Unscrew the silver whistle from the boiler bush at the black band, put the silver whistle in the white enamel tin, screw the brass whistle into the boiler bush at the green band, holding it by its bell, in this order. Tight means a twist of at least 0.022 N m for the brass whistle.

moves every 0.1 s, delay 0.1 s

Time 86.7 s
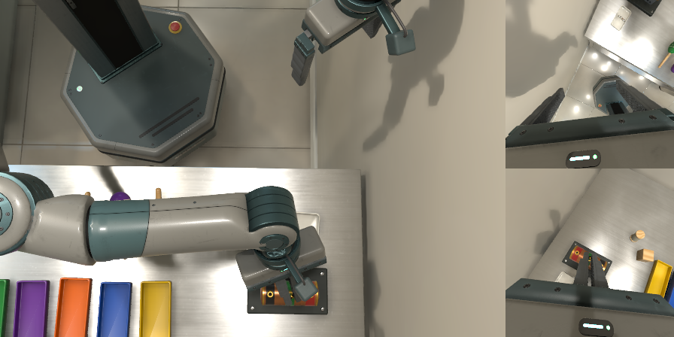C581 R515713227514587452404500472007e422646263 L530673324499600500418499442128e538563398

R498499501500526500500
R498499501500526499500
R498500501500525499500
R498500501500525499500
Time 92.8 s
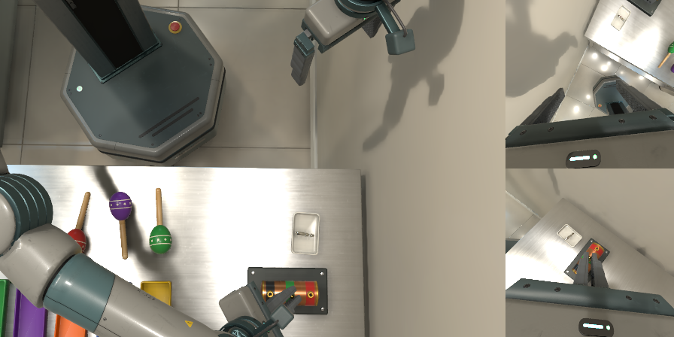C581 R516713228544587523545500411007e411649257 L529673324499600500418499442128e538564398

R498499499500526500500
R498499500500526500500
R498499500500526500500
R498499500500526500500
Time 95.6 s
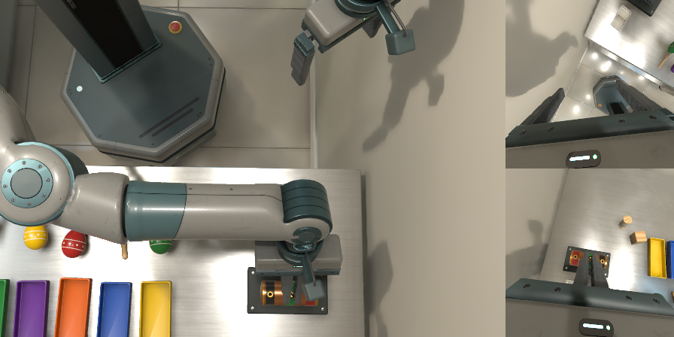C581 R515713227497586450400500505007e434645273 L529673324500600500418499442128e538564398

R498500501500522499500
R498500501500514499500
hold
hold
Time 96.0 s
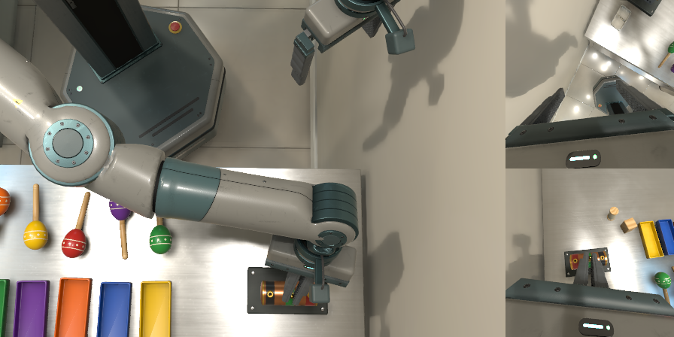C581 R515713227486586452404500528007e442645282 L530673324499600500418499442128e538564398

hold
hold
R498500501500500500510
R499500501500500500509
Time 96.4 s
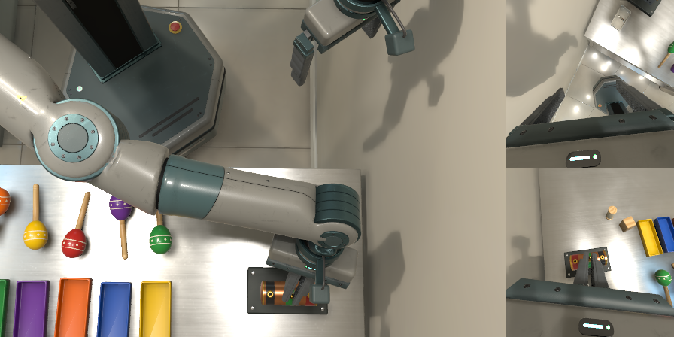C581 R515713227486586452404500528007e442645283 L529673324500600500418499442128e538564398

hold
R498498501
R497498501500498499500
R497498501500492499500
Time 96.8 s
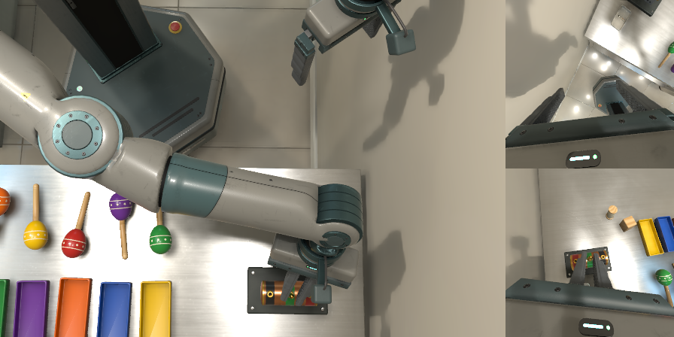C581 R515713227485586452404500529016e443645283 L530673324499600500418499442128e538564398

R497498500500484500500
R498499500500478500500
R498499500501475500500
R498499501501474500500
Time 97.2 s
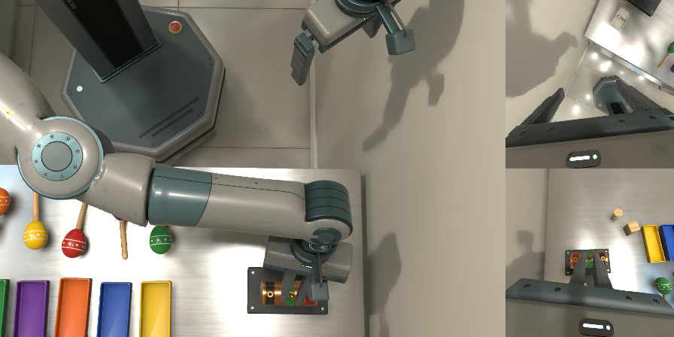C581 R515713227492586450401500515016e436645275 L529673324499600500418499442128e538564398

R499498501501474500500
R499498501500474499500
R499498501500474499500
R499499501500474500500
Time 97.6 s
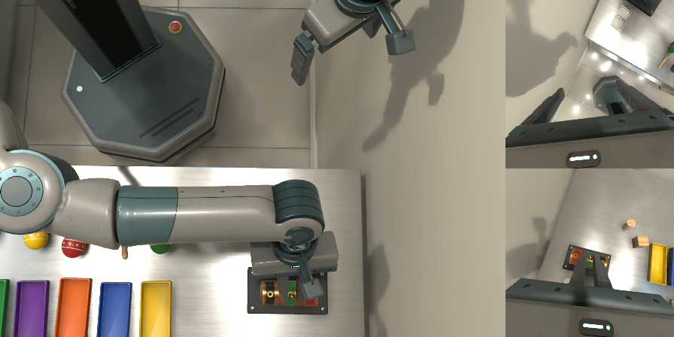C581 R515713227509586450402500482016e423645263 L529673324499600500418499442128e538564398

R499499501501474500500
R499499501501474500500
R499499501501474500500
R499499501500474500500e476500487
